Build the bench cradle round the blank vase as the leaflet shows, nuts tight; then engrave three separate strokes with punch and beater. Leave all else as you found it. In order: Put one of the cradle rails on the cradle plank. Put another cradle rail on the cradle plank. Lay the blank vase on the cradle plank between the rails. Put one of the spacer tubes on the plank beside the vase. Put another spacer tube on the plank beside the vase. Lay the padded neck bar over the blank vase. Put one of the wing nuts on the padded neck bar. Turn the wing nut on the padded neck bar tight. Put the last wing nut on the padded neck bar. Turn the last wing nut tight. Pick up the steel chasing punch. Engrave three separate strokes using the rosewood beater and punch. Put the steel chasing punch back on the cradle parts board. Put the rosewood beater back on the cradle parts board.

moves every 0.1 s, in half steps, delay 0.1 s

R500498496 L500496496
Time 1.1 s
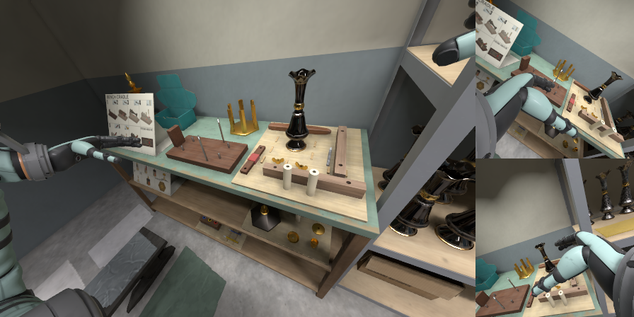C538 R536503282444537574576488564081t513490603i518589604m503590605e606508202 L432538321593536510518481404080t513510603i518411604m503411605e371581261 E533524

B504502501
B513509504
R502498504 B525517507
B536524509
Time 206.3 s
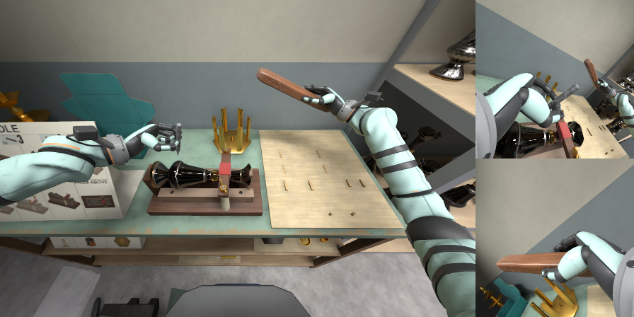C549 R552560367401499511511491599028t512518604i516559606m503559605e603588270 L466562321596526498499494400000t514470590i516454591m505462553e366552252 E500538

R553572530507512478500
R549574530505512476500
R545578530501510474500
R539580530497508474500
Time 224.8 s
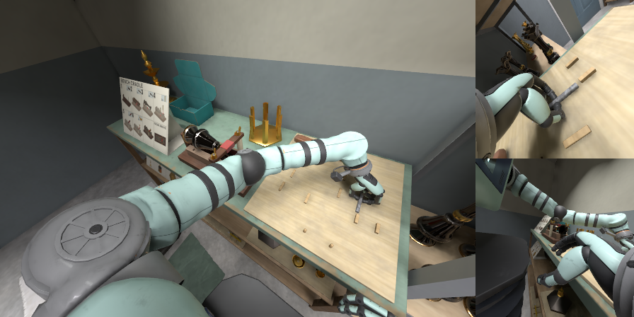C546 R538611242423562517480452585054t513506605i518572606m503573606e568606144 L583624310496600494419500558001t514471591i515453592m505462553e496576316 E536538

Lt500503500i500497500
L496498500t499508500i499490500m500501504
Lt499509500i498489500m500500505
Lt499510501i498489500m500500505
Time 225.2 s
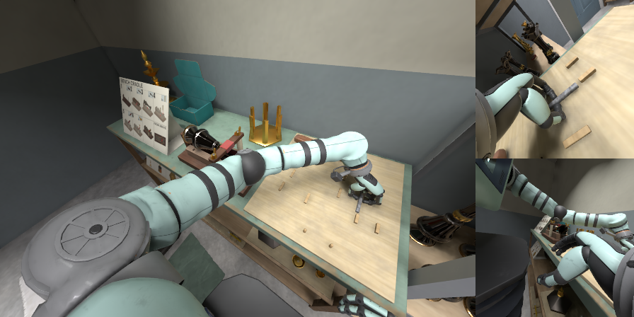C546 R538611242423562517480452585054t513506605i518572606m503573606e568606144 L583624310496600494419500558005t514474590i515450591m505462553e495576316 E536538

Li499493500m500500505
Lt500501501i499497501m500501505
Lt500497500i500503500
Lt501491497i501510497m500501500
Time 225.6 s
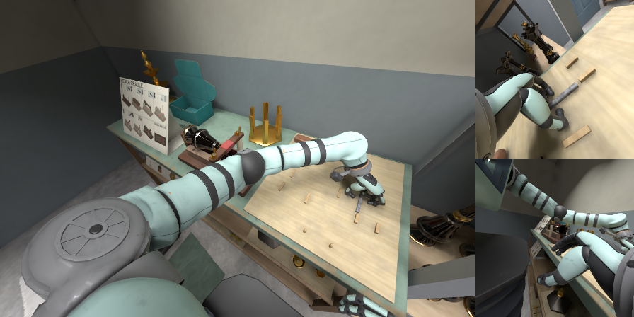C546 R538611242423562517480452585054t513506605i518572606m503573606e568606144 L582624310496600494419500558018t513482590i514439591m505463560e495576316 E536538

Lt502485495i503515494m500500497
Lt502485494i503514493
Lt501491497i501508497m500500497
Lt500507503i498491505m500500504
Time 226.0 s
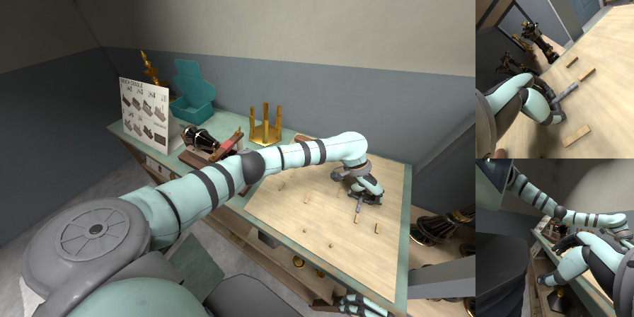C546 R538611242423562517480452585054t513506605i518572606m503573606e568606144 L582624310496600494419500558001t515471587i516451587m505464559e495576316 E536538

Lt499509503i497490505m500500504
L498472500500498500500t500511504i498488505m500500502
L498424500498496500500t499504501i499496501m500499501
L500392500494490498500i500500499
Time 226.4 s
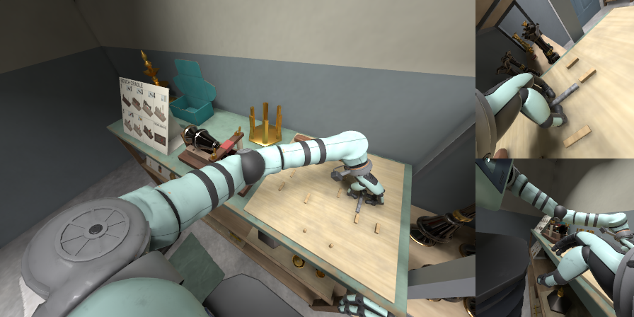C546 R538611242423562517480452585054t513506605i518572606m503573606e568606144 L582621310496600494418500557013t514478590i514442592m505464562e495575316 E536538

L502384504486480498500t500498500i500503499m500500501
L502386506480474499500
L502386506476470499500t500499500i500501500
L498390504474464497500
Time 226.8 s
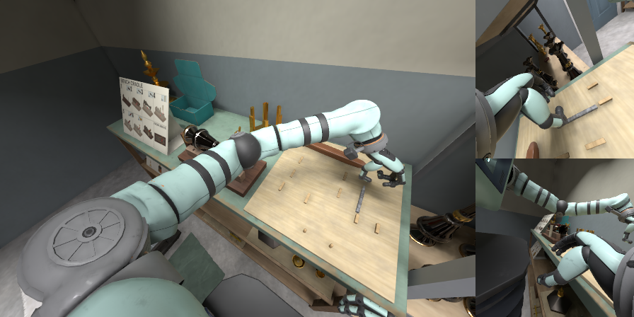C546 R538611242423562517480452585054t513506605i518572606m503573606e568606144 L583597311498599485411505546013t514479591i514443592m505463562e493566322 E536538

L492398502472460497500
L486410502470458497500e463470529
L482420501470458497500
L478432501468460497500
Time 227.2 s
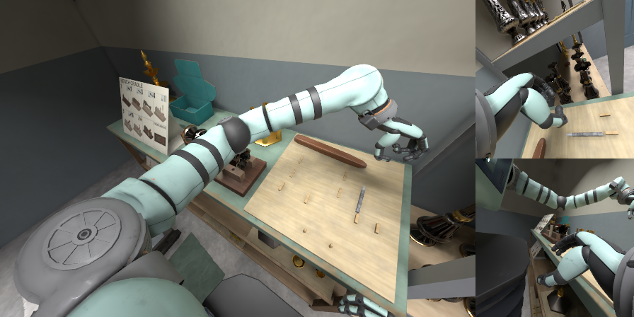C546 R538611242423562517480452585054t513506605i518572606m503573606e568606144 L583575311508593465402514515012t514478591i514443592m505464562e487558328 E536538

L476438501468460497500
L476442499470458497500
L476444499470458497500
L480458499476468499500
